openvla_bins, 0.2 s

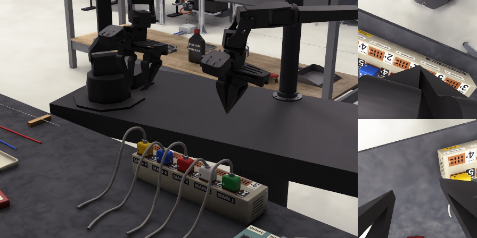R -97 -85 1406, -6 96 29, 77 23 -59, 47. L 105 -23 1291, -14 91 39, 82 33 -47, 0. Camera 678, -1 -92 -40

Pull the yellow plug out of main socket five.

149 154 121 119 134 137 182 130 160 116 126 130 145 0
